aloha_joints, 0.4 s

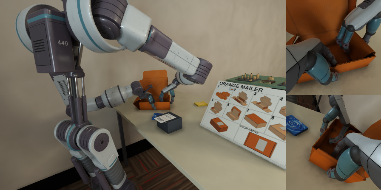R joints 59 32 -66 67 99 -77 -90, 668 -146 41, 0 2 -100, -38 92 2, 43, tips 22 29 153, 29 92 154, 5 92 154. L joints 19 15 -45 106 -9 -72 83, 571 -68 28, 15 -39 -91, -91 -40 2, 26, tips 22 -34 153, 30 -81 154, 6 -79 153. Torso joints 571. Base. Camera -433 -581 481, 82 50 -29, 50 -86 -9
[0.328, 0.263, -0.791, 1.857, -0.153, -1.261, 1.441, 0.22, 0.022, -0.034, 0.153, 0.030, -0.081, 0.154, 0.006, -0.079, 0.153, 1.028, 0.566, -1.155, 1.165, 1.737, -1.339, -1.577, 0.36, 0.022, 0.029, 0.153, 0.029, 0.092, 0.154, 0.005, 0.092, 0.154, 0.571, 0.000, 0.000, 0.000]

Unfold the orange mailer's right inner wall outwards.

[0.326, 0.260, -0.789, 1.865, -0.155, -1.273, 1.441, 0.36, 0.022, -0.026, 0.153, 0.030, -0.089, 0.155, 0.006, -0.089, 0.154, 1.027, 0.568, -1.144, 1.166, 1.750, -1.350, -1.574, 0.35, 0.022, 0.030, 0.153, 0.030, 0.092, 0.154, 0.005, 0.092, 0.154, 0.571, 0.000, 0.000, 0.000]
